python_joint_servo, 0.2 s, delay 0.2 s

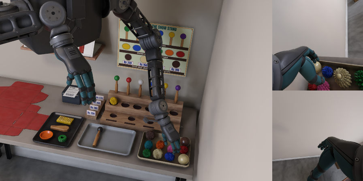R joints 94 68 -76 139 -110 89 -110, 422 -201 668, 0 0 -100, 100 0 0, 96, tips 15 -12 123, 21 106 124, 4 106 125, -13 107 122. L joints 0 48 -53 82 160 29 -111, 379 356 91, 4 21 -98, -99 17 0, 59, tips 15 -10 124, 23 -83 125, 6 -84 126, -10 -40 66. Torso joints 660. Base. Camera 1092 -641 1170, -60 60 -53, 68 73 7
right.servo_j([1.639, 1.180, -1.321, 2.433, -1.927, 1.545, -1.911])
right.gripper.move(0.096)
right.move_thumb(0.015, -0.012, 0.123)
right.move_index(0.021, 0.106, 0.124)
right.move_middle(0.004, 0.106, 0.125)
right.move_ring(-0.013, 0.107, 0.122)
left.servo_j([0.008, 0.838, -0.921, 1.435, 2.793, 0.508, -1.938])
left.gripper.move(0.059)
left.move_thumb(0.015, -0.010, 0.124)
left.move_index(0.023, -0.083, 0.125)
left.move_middle(0.006, -0.084, 0.126)
left.move_ring(-0.010, -0.040, 0.066)
torso.move(0.660)
base.move(0.000, 0.000, 0.000)

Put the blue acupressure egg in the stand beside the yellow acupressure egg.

left.servo_j([0.030, 0.727, -0.914, 1.243, 2.696, 0.421, -1.895])
